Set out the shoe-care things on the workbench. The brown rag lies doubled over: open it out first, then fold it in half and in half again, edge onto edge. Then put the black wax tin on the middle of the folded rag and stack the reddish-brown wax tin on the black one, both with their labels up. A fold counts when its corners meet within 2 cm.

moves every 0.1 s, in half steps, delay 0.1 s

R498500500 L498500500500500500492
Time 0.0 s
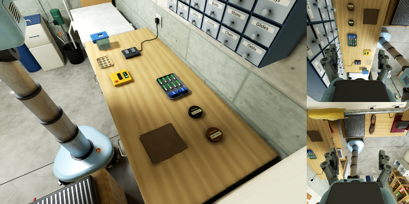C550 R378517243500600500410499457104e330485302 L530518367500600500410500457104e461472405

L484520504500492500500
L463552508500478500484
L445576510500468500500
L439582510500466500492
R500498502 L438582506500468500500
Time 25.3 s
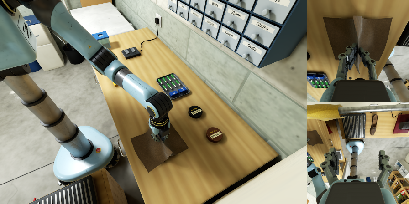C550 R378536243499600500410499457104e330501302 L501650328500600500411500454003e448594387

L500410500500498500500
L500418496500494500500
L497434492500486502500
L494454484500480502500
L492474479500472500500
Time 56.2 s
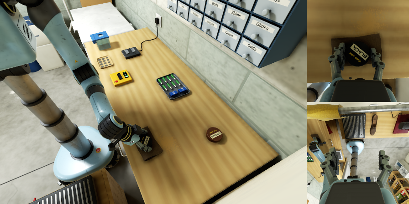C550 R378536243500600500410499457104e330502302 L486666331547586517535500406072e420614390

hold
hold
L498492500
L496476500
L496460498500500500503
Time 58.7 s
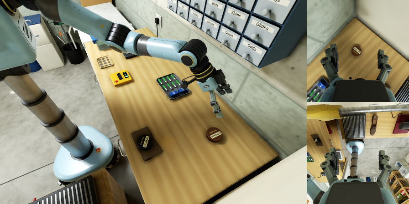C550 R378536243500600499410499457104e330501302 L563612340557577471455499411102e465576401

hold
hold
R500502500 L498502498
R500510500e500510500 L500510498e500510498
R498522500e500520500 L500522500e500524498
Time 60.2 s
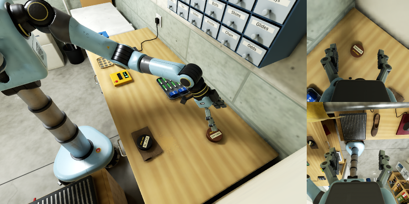C550 R379562242499600500410499457104e331525302 L563638340557577471455500411102e465602402

R500554498e502550496 L498544500e500548502
R500554498502500500500e501550494 L498544500e500548502
R500548498e502546496 L498540500e502544502
R498536500e502542496 L500528502e504540502
R498520500e502530498 L500514502e502526502
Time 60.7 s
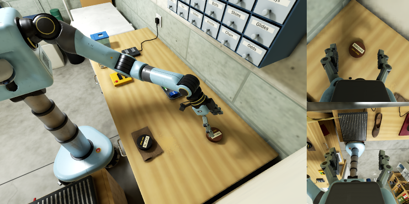C550 R379575241499600501410499457104e331538301 L563649340557577471455500411102e465614402

Re502512498
hold
hold
hold
hold
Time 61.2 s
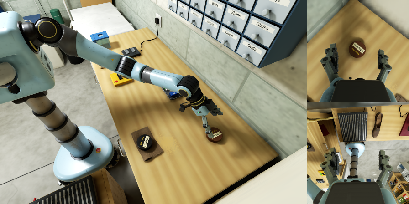C550 R379576241499600501410500457104e331539300 L563649340557577471455500411102e466615402

L510526495
L519550492
L521560488
R500500500 L519554490500500500492
L513548493
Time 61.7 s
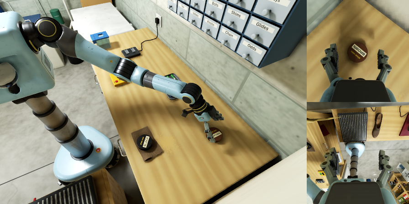C550 R379576241499600501410499457104e331539301 L567661338557577471454500411102e465613393

L510540495
L504526498
hold
hold
L498500500500500500465
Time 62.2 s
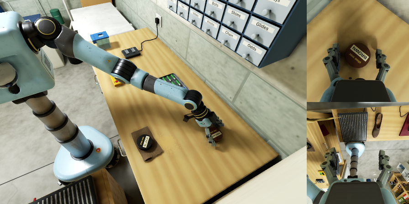C550 R379576241499600501410500457104e331539301 L568666337557577471455500411094e465609389

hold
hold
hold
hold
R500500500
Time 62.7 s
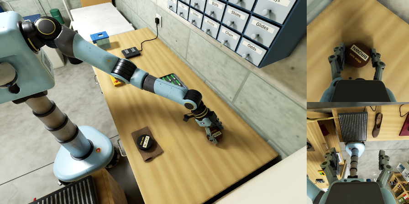C550 R379576241499600501410500457104e331539301 L568666338557577471455501411068e465609389

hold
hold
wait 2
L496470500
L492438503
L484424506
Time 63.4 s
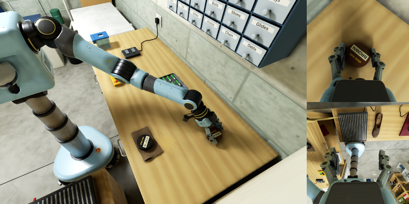C550 R379576241499600501410500457104e331539301 L568662337557577471455500411069e465612392

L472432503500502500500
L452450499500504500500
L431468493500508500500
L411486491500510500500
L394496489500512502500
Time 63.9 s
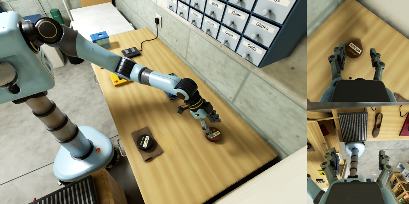C550 R379576241499600501410500457104e331539300 L556649336557576469452501413060e464619407

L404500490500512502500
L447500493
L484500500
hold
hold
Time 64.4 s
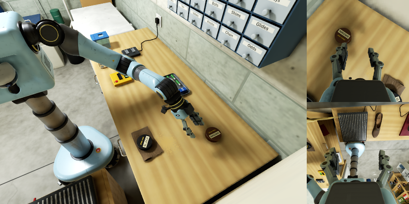C550 R379576241499600501410500457104e331539301 L541649335554577466446500416059e462622416

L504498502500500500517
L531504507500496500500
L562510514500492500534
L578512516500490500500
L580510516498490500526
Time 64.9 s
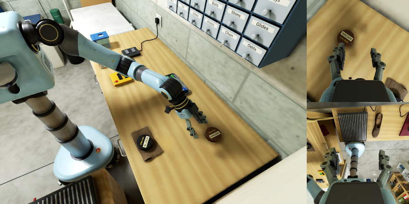C550 R379576241499600501410500457104e331539301 L549651337555577468449500414085e463620409

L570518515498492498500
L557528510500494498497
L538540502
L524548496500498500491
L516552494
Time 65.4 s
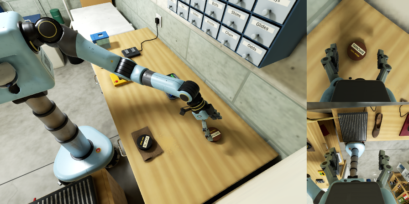C550 R379576241499600501410499457104e331539301 L564658339556577470454499411099e465615397

L512544495500498498500
L506526497
hold
hold
L498498502500500500464
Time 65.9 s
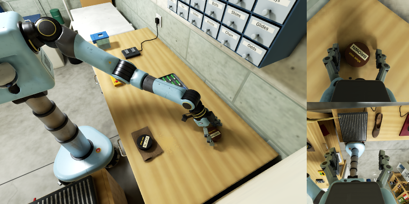C550 R379576241499600501410500457104e331539301 L567666338557577470454500411094e464613392

hold
hold
hold
hold
hold
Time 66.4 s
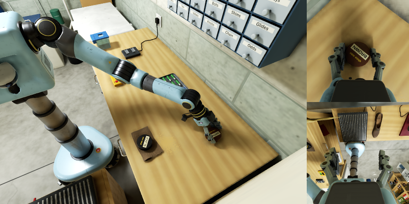C550 R379576241499600501410500457104e331539301 L567666338557577470454500411068e464613392

hold
hold
hold
hold
L496472500
L494444503
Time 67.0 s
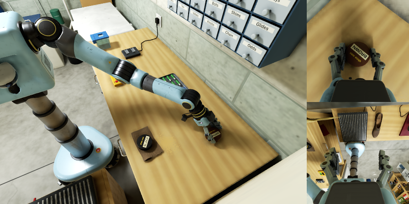C550 R379576241499600501410500457104e331539301 L566666338557577471454500411068e464614393

L490430503
L482434502500502500500
L464446500500504500500
L443460498500506500500
L419478492500510500500
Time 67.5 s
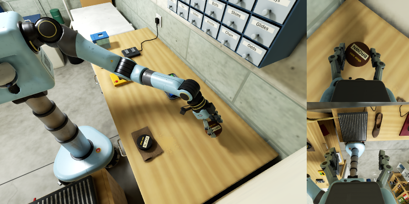C550 R379576241499600501410500457104e331539301 L560651338557577470453500412068e465617404

L400490488500512500500
L390498487500514500500
L386500488500514500500
L384500486500514502500
L386500486500514502500
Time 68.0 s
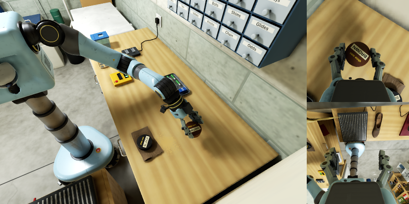C550 R379576241499600502410500457104e331539300 L534649335554576464444501417068e461622422

L386500486500514502500
L386500486500514502500
L384500486500514502500
L384500488500514502500
L384500488500514500500
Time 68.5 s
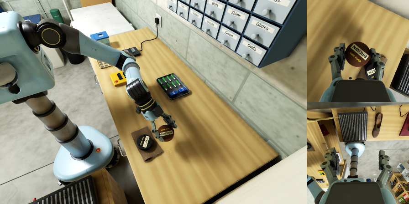C550 R379576241499600501410500457104e331539301 L504649331549576458435500424068e457627430

L394500487500512500500
L433500491500508502500
L473498495
hold
hold
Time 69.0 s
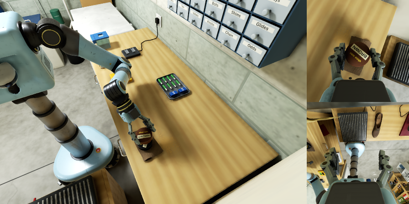C550 R379576241499600501410500457104e331539301 L486649329545577455430500429068e452633428

hold
hold
hold
hold
hold
L500524500
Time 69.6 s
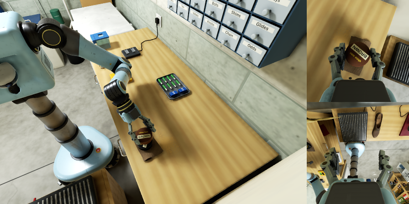C550 R379576241499600501410500457104e331539301 L486649329545577455430500429068e452633428

L500546500
L498550500
L498536502
L498518502
hold
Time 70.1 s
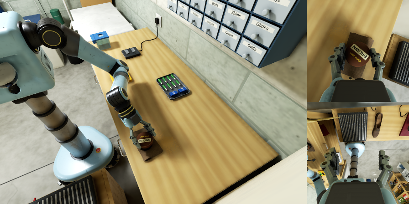C550 R379576241499600501410500457104e331539301 L486659329546577455430500429068e446638429

hold
hold
hold
L500500500500500500523
hold
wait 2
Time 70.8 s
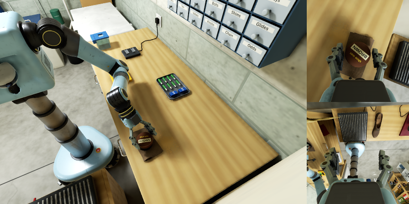C550 R379576241499600501410500457104e331539301 L486659329546577455430500429091e446638429

L498498500500500500506
L496482502
L493460507500500500504
L491438511
L489428513
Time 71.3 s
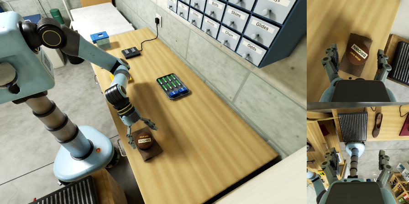C550 R379576241499600501410500457104e331539301 L485652330546577455430500429101e450634430

L487420513
L487412513500500500504
L485408514
L486406516
L489432511
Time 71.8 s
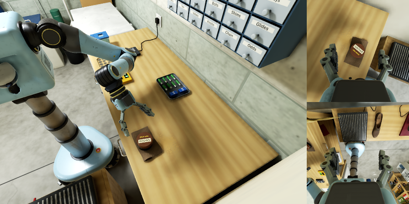C550 R379576241499600501410500457104e331539301 L481629333546577455430500429104e463617431

L496470504
hold
L500500500
hold
hold
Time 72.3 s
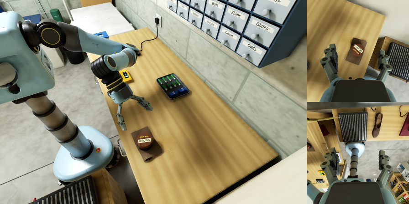C550 R379576241499600501410500457104e331539301 L481625334545577455430500429104e464615431

hold
hold
hold
hold
hold
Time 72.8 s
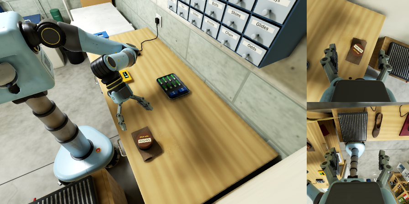C550 R379576241499600501410500457104e331539301 L481625334545577455430500429104e464615431

done
